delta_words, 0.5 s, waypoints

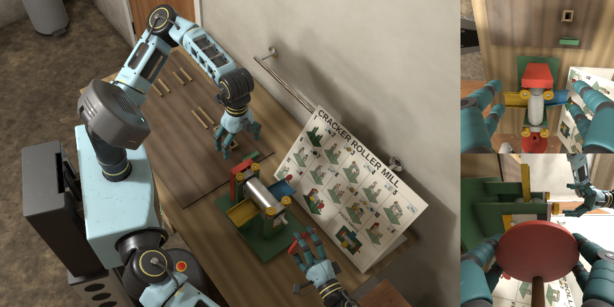R 189 1158 513, -42 -1 91, 0 -100 -1, 82, tips 18 -49 131, 19 49 132, -19 51 132, -19 -51 131. L 15 1024 751, 2 100 -5, 79 1 61, 91, tips 19 54 131, 19 -53 131, -19 -53 131, -19 53 131. Base. Camera 2119, 0 82 57, 100 1 0

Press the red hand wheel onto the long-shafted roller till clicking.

R left 14 away 18 tipaway 0 close 15t499530498i505456493m505454493r505546492 L right 0t500500500i500500500m500500500r500500500 B500500500
